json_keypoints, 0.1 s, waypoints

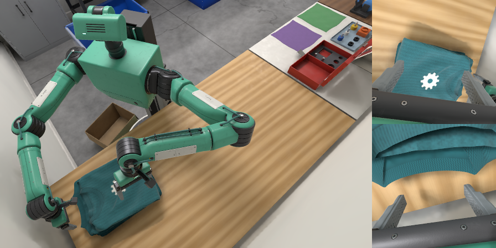R 725 8 873, 1 0 -100, 58 81 0, 100. L 539 317 1110, 28 -4 -96, 83 -50 26, 100. Base. Camera 647 615 1900, -45 -24 -86, -37 93 -7
{"right": {"points": [724.1, 8.1, 992.7, 689.9, -41.1, 872.7, 759.9, 56.2, 872.7]}, "left": {"points": [505.8, 321.7, 1224.8, 588.9, 287.1, 1125.3, 489.6, 346.8, 1094.0]}, "base": [0.0, 0.0, 0.000]}

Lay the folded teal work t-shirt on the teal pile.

{"right": {"points": [723.3, 8.2, 987.6, 689.2, -41.0, 867.6, 759.1, 56.3, 867.6]}, "left": {"points": [506.8, 321.0, 1225.1, 589.3, 287.5, 1124.8, 489.2, 346.5, 1094.6]}, "base": [0.0, -0.1, 0.000]}
